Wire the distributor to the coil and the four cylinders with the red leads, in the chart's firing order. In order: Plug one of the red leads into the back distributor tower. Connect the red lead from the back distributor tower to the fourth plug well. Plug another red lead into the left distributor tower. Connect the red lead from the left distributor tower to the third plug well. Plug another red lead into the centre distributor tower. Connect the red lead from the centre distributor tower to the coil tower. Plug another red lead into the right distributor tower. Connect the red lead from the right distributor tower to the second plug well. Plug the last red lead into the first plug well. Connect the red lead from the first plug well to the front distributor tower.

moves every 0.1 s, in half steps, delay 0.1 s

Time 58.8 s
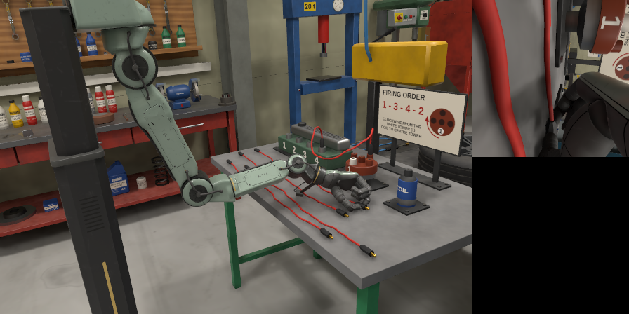C519 R592642514550557434583491555004t521539628i525571630m508552588r487549578e457612510

R500496500502500499500t504525487i505476485m500500496r500500497
R501480502504502495500m500500496r500500497
R500464504508502490500t504523488i505478486m500500496r500500497
R499456505517500481500t504519490i504481488m500500496r500501497
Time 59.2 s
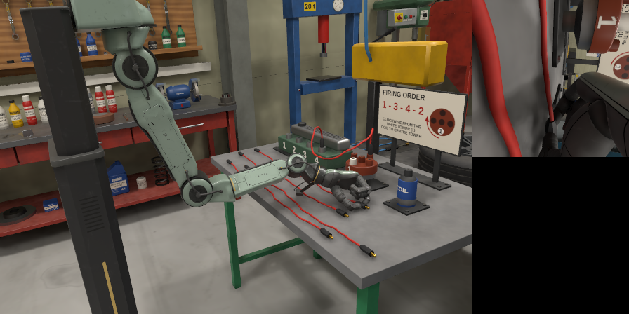C519 R593640515551557435583487554003t521539629i524570631m508552582r487548574e456612510

R498452504523502475500t503515492i503485491m500500496r500501497
R498454504527502475500t503513493i503486492m500500496r500501497
R500454504529502474500t502512494i502488493m500500497r500501497
R499456505528502477500t503513493i503486492m500501498r500501497
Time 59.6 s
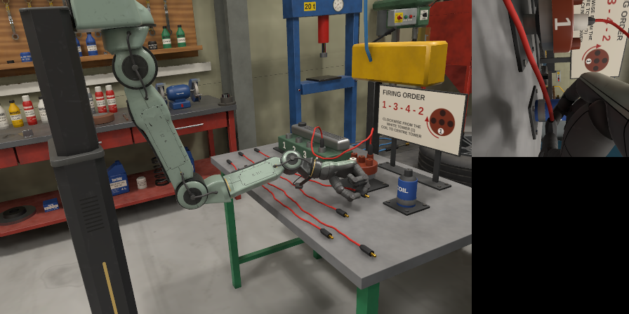C519 R593629516560558446579464549004t521539628i524570631m508552577r487550570e451614508

R499454505529502478500t503516492i503484490r500501498
R500454507532502479500t503519491i504482489m500501499r500502499
R501456509531504482500t503521489i503479487
R501456513532504484500t504524487i503477485
